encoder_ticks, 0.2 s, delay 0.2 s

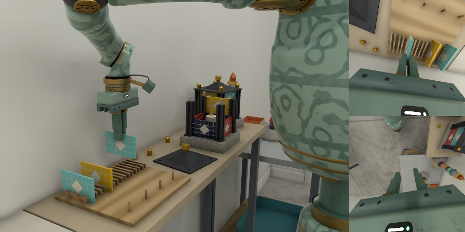R joints 106 74 -84 119 -125 131 -129, 361 -347 372, 1 0 -100, 78 62 1, 34. L joints 91 73 -116 108 -121 76 -135, 378 395 119, 0 -1 -100, -48 88 -1, 5. Torso joints 451. Base. Camera -383 701 379, 82 -51 -25, -53 -85 0
3251,2885,1098,3405,621,3539,581,34,3086,2874,733,3277,676,2909,516,5,451,0,0,2048

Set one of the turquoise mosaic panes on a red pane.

3253,2885,1098,3404,621,3541,579,34,3187,2835,751,3361,677,3041,695,0,450,0,0,2048
